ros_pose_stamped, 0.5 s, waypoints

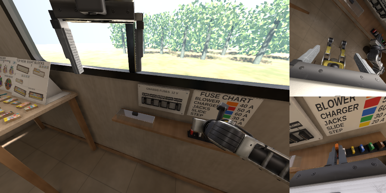R 420 -317 116, 72 -36 -59, -45 -89 0, 8. L 340 36 411, 0 0 -100, 0 -100 0, 110. Base. Camera 130 -11 458, 85 -11 -51, -12 -99 0
right_pose: {position: {x: 0.4202, y: -0.3170, z: 0.1163}, orientation: {x: 0.867, y: -0.208, z: 0.440, w: 0.103}}
right_gripper: {position: 0.0078}
left_pose: {position: {x: 0.3398, y: 0.0363, z: 0.4115}, orientation: {x: -1.000, y: 0.000, z: 0.000, w: 0.000}}
left_gripper: {position: 0.1100}
base: {forward: 0.0000, left: 0.0000, turn_left: 0.000}

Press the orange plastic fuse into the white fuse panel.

right_pose: {position: {x: 0.4761, y: -0.2312, z: 0.1215}, orientation: {x: 0.751, y: -0.181, z: 0.618, w: 0.145}}
right_gripper: {position: 0.0003}
left_pose: {position: {x: 0.3397, y: 0.0363, z: 0.4115}, orientation: {x: -1.000, y: 0.000, z: 0.000, w: 0.000}}
base: {forward: -0.0002, left: 0.0000, turn_left: 0.000}
